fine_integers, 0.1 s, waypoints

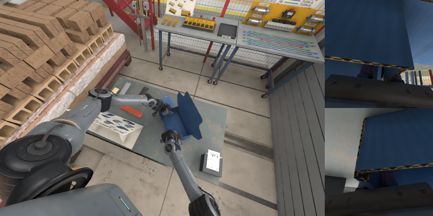R 443 65 26, 39 -30 -87, 51 86 -7, 17. L 577 271 29, 48 -29 -83, 53 85 0, 22. Base. Head 41 62. Camera 209 43 893, 35 31 -88, 66 -75 0
44261,6504,2620,6847,25671,-2712,1741,57668,27122,2887,7029,24614,-2133,2233,0,0,0,7201,10811

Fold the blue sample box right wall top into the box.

44050,6334,2270,6738,25577,-2837,1479,57620,27077,2729,7052,24621,-2119,2232,-4,47,-8,7137,10828
